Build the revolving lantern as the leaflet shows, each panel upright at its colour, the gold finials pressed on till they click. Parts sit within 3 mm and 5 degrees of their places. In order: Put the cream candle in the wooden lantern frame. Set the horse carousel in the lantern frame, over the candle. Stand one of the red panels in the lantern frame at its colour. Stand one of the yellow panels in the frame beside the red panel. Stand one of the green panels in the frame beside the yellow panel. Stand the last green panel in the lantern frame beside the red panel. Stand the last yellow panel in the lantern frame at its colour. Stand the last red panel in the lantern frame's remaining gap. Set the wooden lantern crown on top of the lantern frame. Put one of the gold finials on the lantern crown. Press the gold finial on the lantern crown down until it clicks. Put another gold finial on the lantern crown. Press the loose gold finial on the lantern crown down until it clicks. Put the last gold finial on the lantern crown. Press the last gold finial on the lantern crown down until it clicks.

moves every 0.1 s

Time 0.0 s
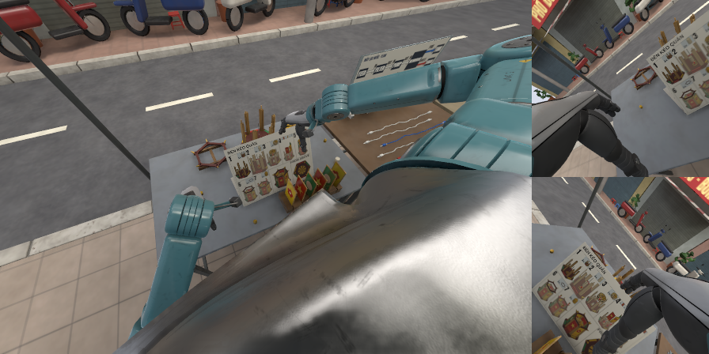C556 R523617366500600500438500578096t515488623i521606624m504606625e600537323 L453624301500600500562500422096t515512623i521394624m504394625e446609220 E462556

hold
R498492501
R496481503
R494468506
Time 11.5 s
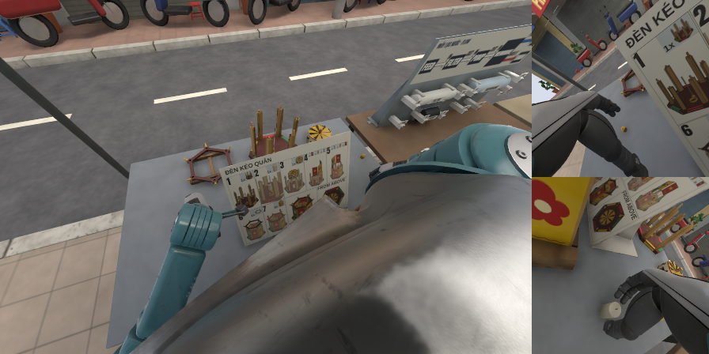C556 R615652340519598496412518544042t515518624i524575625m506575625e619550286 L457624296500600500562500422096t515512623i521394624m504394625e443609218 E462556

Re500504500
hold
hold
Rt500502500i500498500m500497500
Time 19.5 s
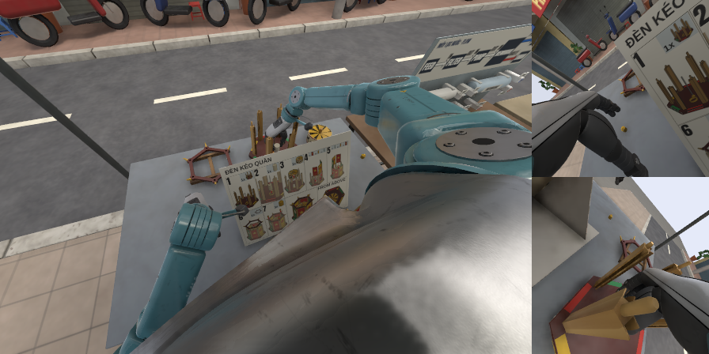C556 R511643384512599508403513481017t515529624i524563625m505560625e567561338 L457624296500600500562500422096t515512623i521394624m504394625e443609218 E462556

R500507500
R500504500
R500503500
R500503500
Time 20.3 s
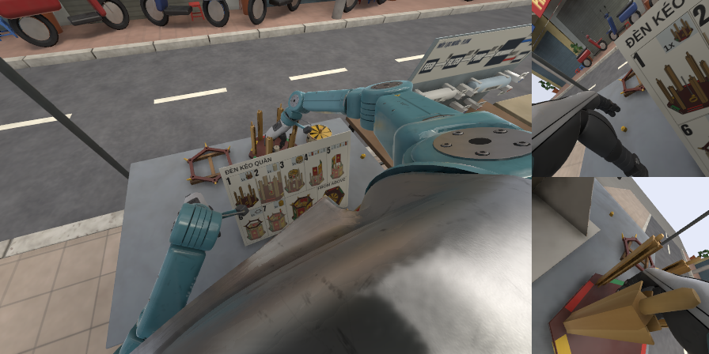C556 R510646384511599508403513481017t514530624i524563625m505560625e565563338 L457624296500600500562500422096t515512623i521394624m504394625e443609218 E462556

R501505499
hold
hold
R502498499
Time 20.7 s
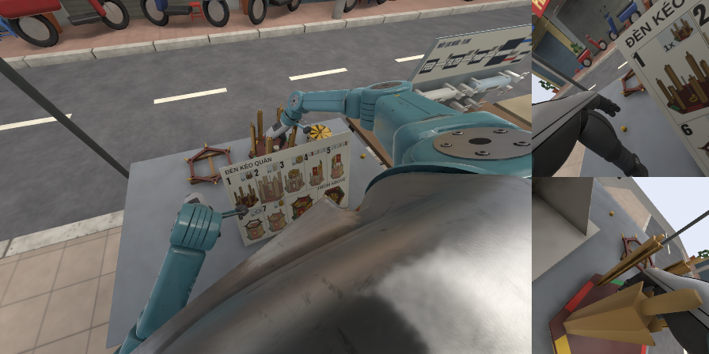C556 R510646384511599508403513481017t514530624i524563625m505560625e565563338 L457624296500600500562500422096t515512623i521394624m504394625e443609218 E462556

R502490498
R501479499500499500500
R500469500i497486495
R500462500e512478502
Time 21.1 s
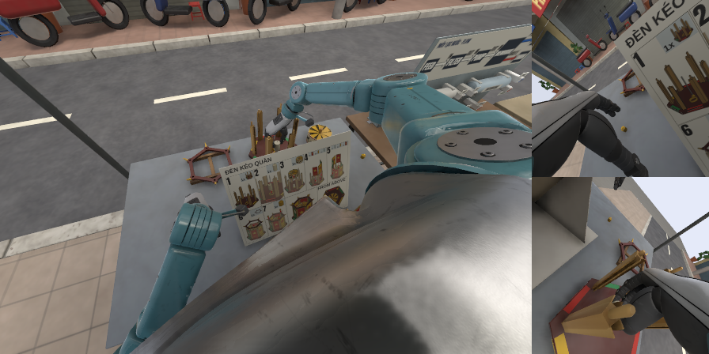C556 R511636384512599508403513480017t514529624i524563625m505560625e569559338 L457624296500600500562500422096t515512623i521394624m504394625e443609218 E462556

R500457500
R500455500
R500455500
R500455501
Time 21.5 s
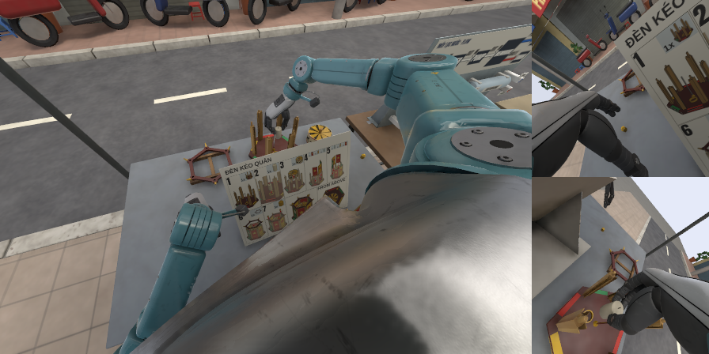C556 R510617384511599508403513480017t514529624i523563625m505560625e575550338 L457624296500600500562500422096t515512623i521394624m504394625e443609218 E462556

R500456500
R500463500
R500472500
R500484500
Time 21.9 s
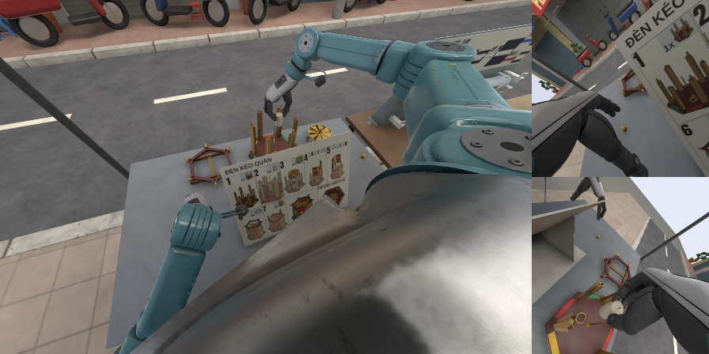C556 R511603384511599508403513480017t514529624i523563625m505560625e577545338 L457624296500600500562500422096t515512623i521394624m504394625e443609218 E462556

hold
hold
hold
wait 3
R498512501
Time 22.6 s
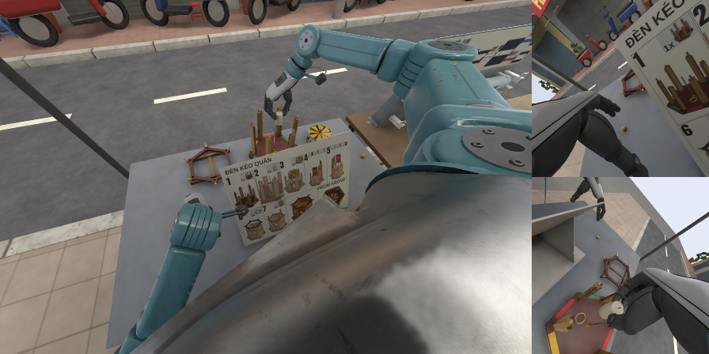C556 R511603384512599508403513480017t514529624i523563625m505560625e577545338 L457624296500600500562500422096t515512623i521394624m504394625e443609218 E462556

R497525502501501500500
R498535502e495508501
R499539501
R500540500
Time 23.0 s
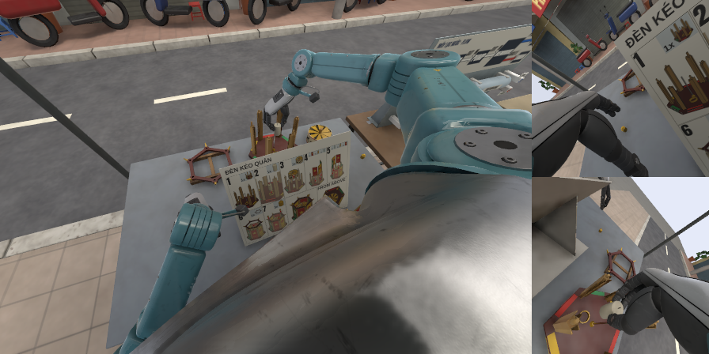C556 R510618384512599509403513481017t514529624i523563625m505560625e575548338 L457624296500600500562500422096t515512623i521394624m504394625e443609218 E462556

R501540499
R500540499
R500539500
R500534500
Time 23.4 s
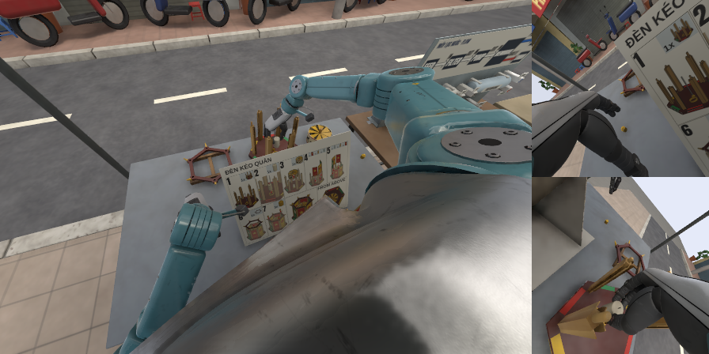C556 R510635384512599508403513481017t514529624i523563625m505560625e570556338 L457624296500600500562500422096t515512623i521394624m504394625e443609218 E462556

R500527500
R500522500
R500519500
R500513500e494504501
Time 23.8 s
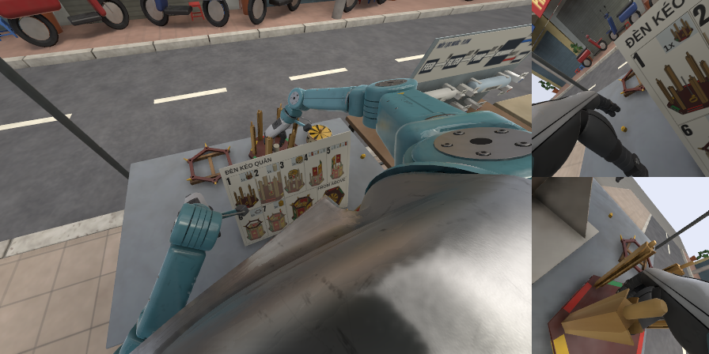C556 R510644384512599509403513481017t514529624i523563625m505560625e567562338 L457624296500600500562500422096t515512623i521394624m504394625e443609218 E462556

R500507500
R500503501
R500503500
R499503500
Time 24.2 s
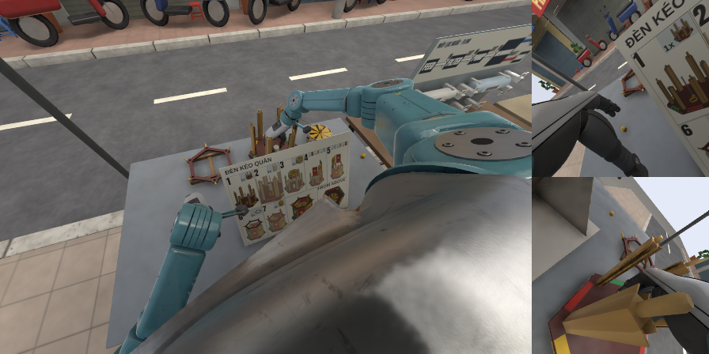C556 R510646384512599509403513481017t514529624i523563625m505560625e565562338 L457624296500600500562500422096t515512623i521394624m504394625e443609218 E462556

R499504500
R500504500
R500504500
hold
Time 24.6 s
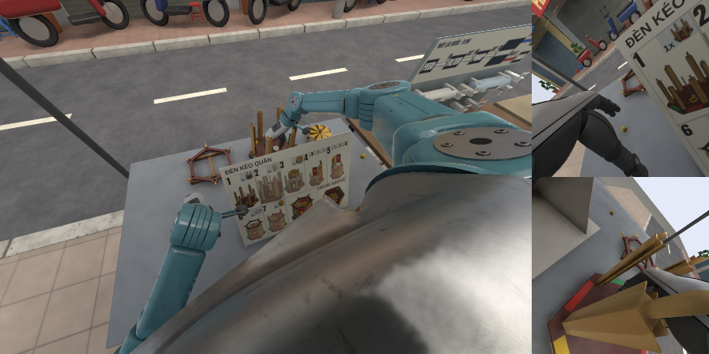C556 R510647384512599509403513481017t514529624i523563625m505560625e565563338 L457624296500600500562500422096t515512623i521394624m504394625e443609218 E462556

hold
hold
R501502499
R501504499
R501505500
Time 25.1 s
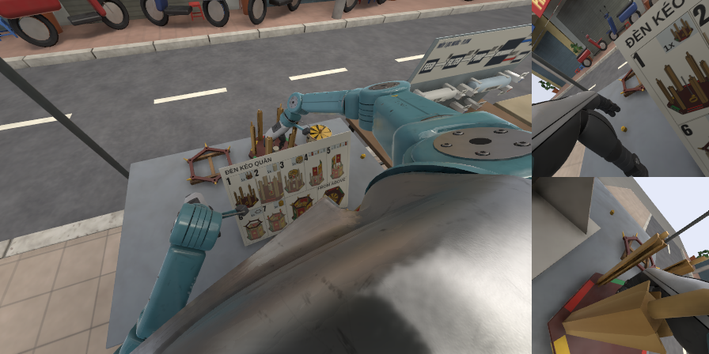C556 R510648384511599509403513481017t514529624i523563625m505560625e565563338 L457624296500600500562500422096t515512623i521394624m504394625e443609218 E462556

hold
R500503499
hold
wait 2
Rt502512497i499492498m501494498
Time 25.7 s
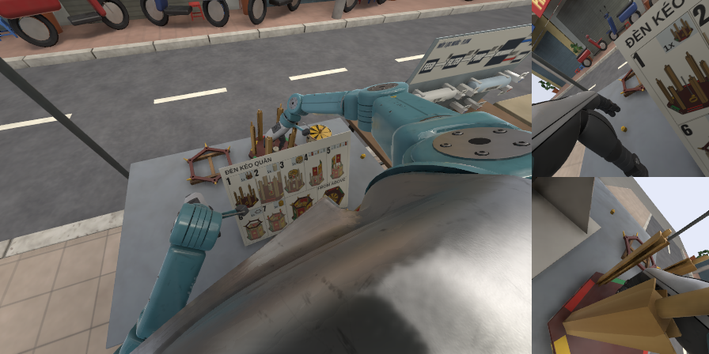C556 R510648384512599509403513481017t514529624i523563625m505560625e564564338 L457624296500600500562500422096t515512623i521394624m504394625e443609218 E462556

R501501500t500501500i500500501m500499500
R501500500t500499500i500501500m500501500
R501498500t500499500i500502500m499502500
R500492500t500499499i500502499m500502499
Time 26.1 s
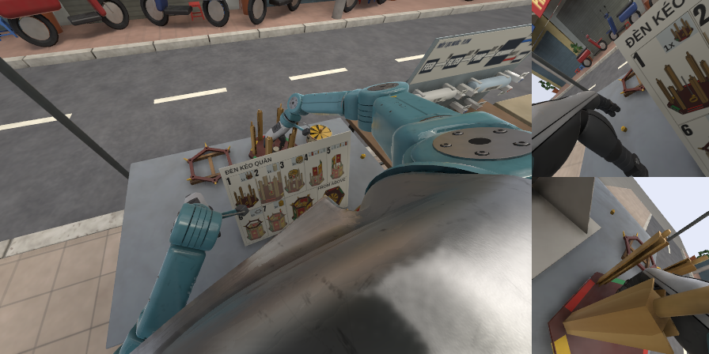C556 R510648384512599509403513481022t514527624i523565626m505562626e564564338 L457624296500600500562500422096t515512623i521394624m504394625e443609218 E462556

R500483500t500498500i500502500m500503500
R500476500t500495500i500505500m500507500
R500472500t500497500i500504500m501507500
R500466500
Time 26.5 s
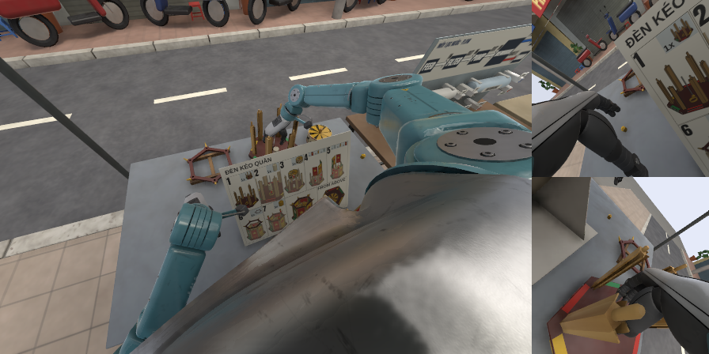C556 R510639384512599509403513481030t514523624i523569626m505568626e568559338 L457624296500600500562500422096t515512623i521394624m504394625e443609218 E462556

R500460500t501500500
R500457500e512479500
R500457500e510479500
R500458500
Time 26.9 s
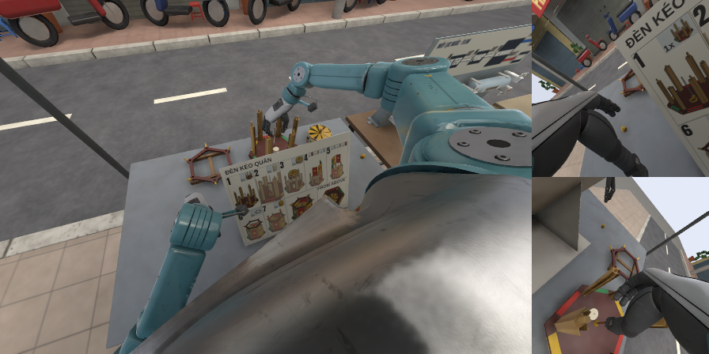C556 R510623384512599509403513481032t515523624i524570625m506570625e574550338 L457624296500600500562500422096t515512623i521394624m504394625e443609218 E462556

R500460500
R500467500
R500476500
R499487500
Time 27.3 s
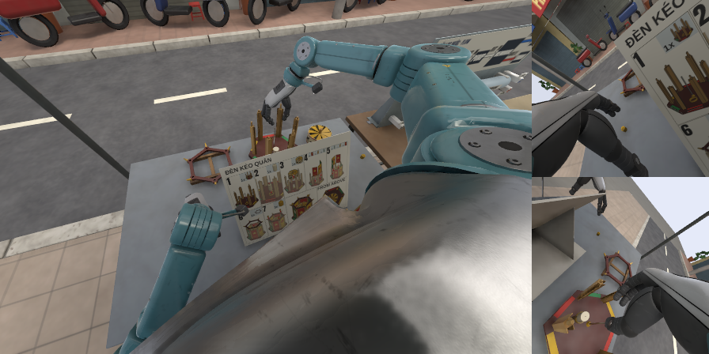C556 R510607384512599509403513481032t515523624i524570625m506570625e576546338 L457624296500600500562500422096t515512623i521394624m504394625e443609218 E462556

hold
hold
hold
hold
R509500505499504501500t500502500i500499500m500499500
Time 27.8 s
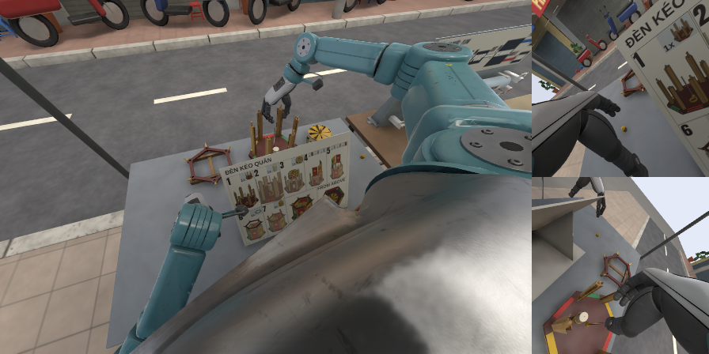C556 R510606384512599509403513481032t515523624i524570625m506570625e576545338 L457624296500600500562500422096t515512623i521394624m504394625e443609218 E462556

R518500510499509501500t501510498i500495499m500495498
R527501514499513502500t500503500i500498500m500498500
R532500516499516502500t501511498i500494499m500494499
R535500518499518502500t499496501i500502500m501501501
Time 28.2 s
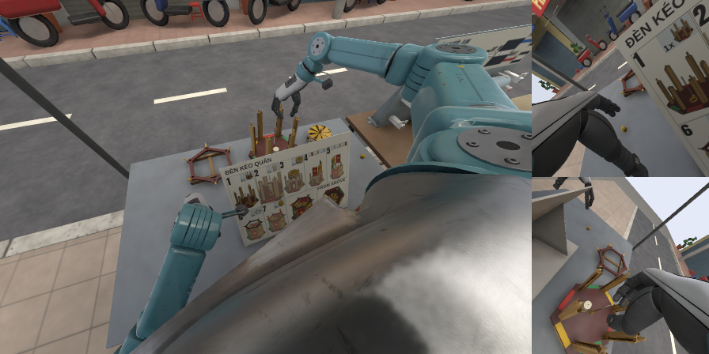C556 R520606390510599505401511498022t516529623i524566625m506567625e582545335 L457624296500600500562500422096t515512623i521394624m504394625e443609218 E462556

R535500519500518502500
R535500519500518502500
R535501518499517502500m500502500
R533505517499517502500
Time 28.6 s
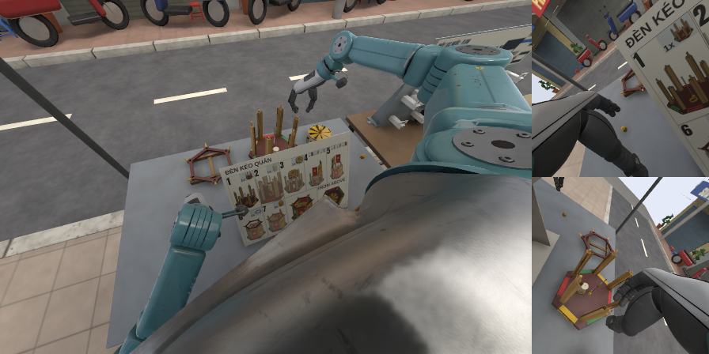C556 R535606397508600501403508524028t515526624i524569625m507568625e588544332 L457624296500600500562500422096t515512623i521394624m504394625e443609218 E462556

R531509516500518502500
R529515515501518501500
R527520513501518501500
R524525512500517502500
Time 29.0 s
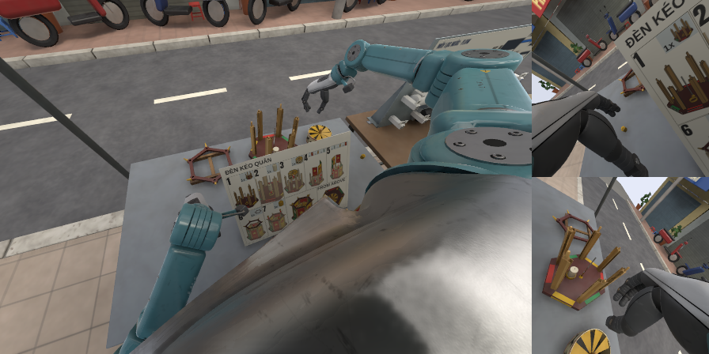C556 R548612404506600500413505549028t515526624i524569625m507569625e591545330 L457624296500600500562500422096t515512623i521394624m504394625e443609218 E462556

R522528512500517502500
R521530511501518502500
R521531510501518502500e497507501
R521532510501517502500e494509502
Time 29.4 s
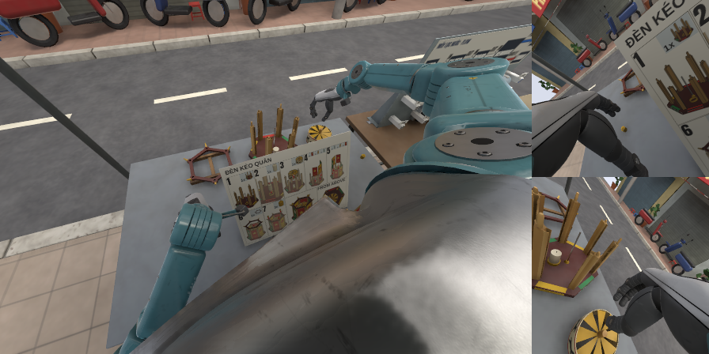C556 R557625408502600499429502570028t515525624i524569625m507569625e590549330 L457624296500600500562500422096t515512623i521394624m504394625e443609218 E462556

R519530511501516502500
R515525508501514501500
R511517506501510501500
R506509503500505500500
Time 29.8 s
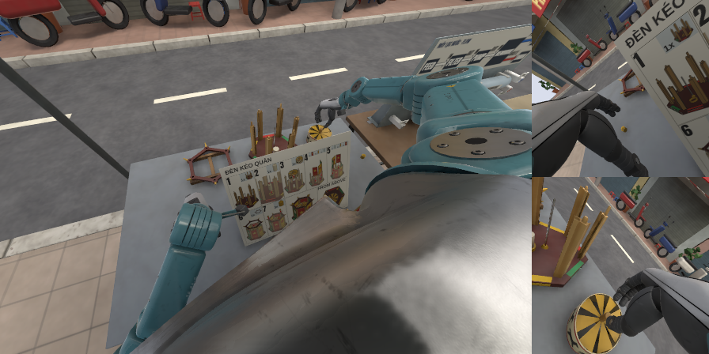C556 R564635412499600500445500583028t515525624i524569625m507569625e587554331 L457624296500600500562500422096t515512623i521394624m504394625e443609218 E462556

hold
hold
hold
hold
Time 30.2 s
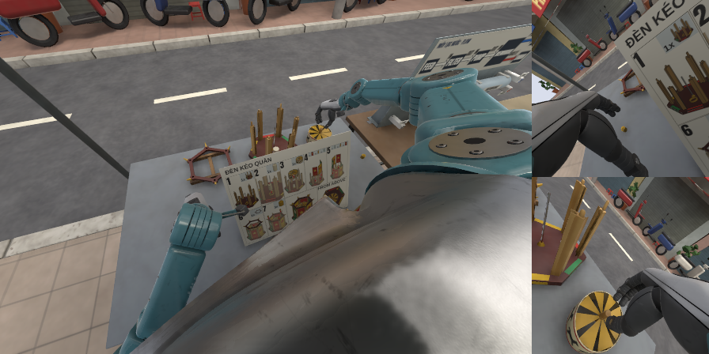C556 R564636412500600499446500584028t515525624i524569625m507569625e586554331 L457624296500600500562500422096t515512623i521394624m504394625e443609218 E462556

R500506500501500500500
R500512501
R500516500
R500516500
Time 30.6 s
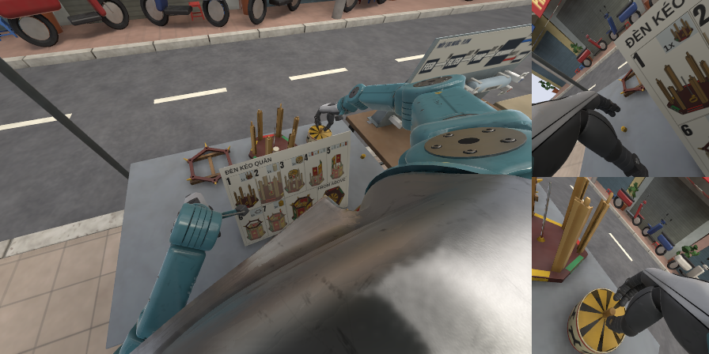C556 R564641412500600500446500584028t515525624i524569625m507569625e584557332 L457624296500600500562500422096t515512623i521394624m504394625e443609218 E462556

R500515500
R500513501
R500508500
hold
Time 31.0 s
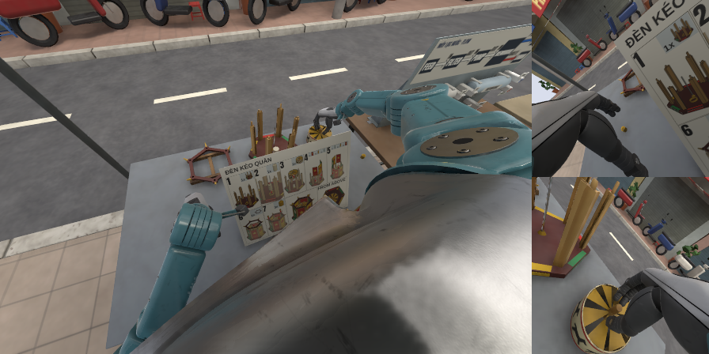C556 R564646413500600500446500584028t515525624i524569625m507569625e581562332 L457624296500600500562500422096t515512623i521394624m504394625e443609218 E462556

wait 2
Rt500503500i500499500m500498500
Rt500505500i500496500m500495500
hold
Rt500504500i500496500m500495500
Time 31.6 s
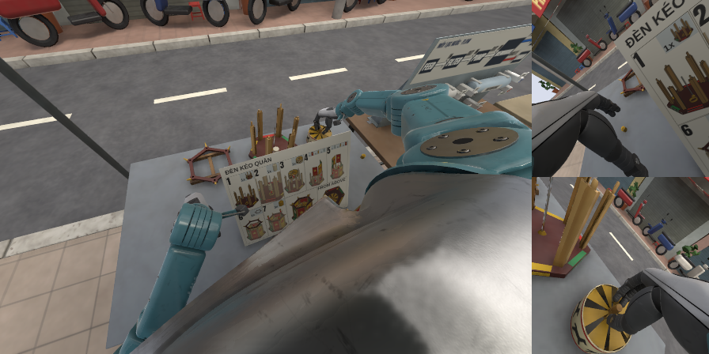C556 R564646413500600500446500584021t515529624i524566625m507565625e581562332 L457624296500600500562500422096t515512623i521394624m504394625e443609218 E462556

Rt500504500i500496500m500495500
Ri500496500m500495500
Rt500504500i500496500m500495500
Rt500504500i500496500m500495500
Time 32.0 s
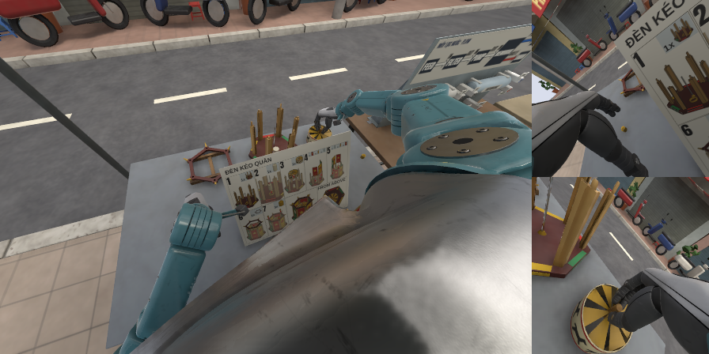C556 R564646413500600500446500584012t515533624i524561625m507559625e581562332 L457624296500600500562500422096t515512623i521394624m504394625e443609218 E462556

Rt500504500i500496500m500495500
Rt500499500i500496500m500499500
Ri500496501
Ri500496500m500501499
